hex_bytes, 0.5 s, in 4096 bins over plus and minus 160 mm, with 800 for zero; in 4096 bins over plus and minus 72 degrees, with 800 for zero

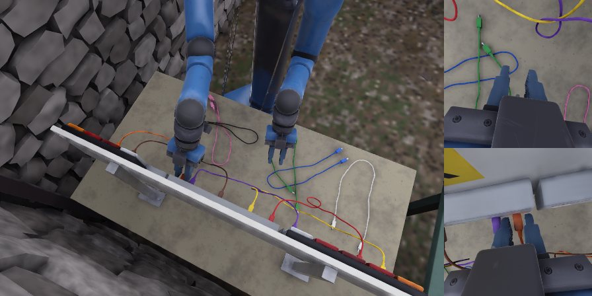R -158 772 226, -22 87 -45, -90 0 44, 21. L 139 882 309, -9 86 -50, -99 0 17, 26. Base. Camera 1042, -5 93 37, 100 5 0

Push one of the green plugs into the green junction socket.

800800800800800800CB160254ECEB9CB7AD500B807FB7FF800
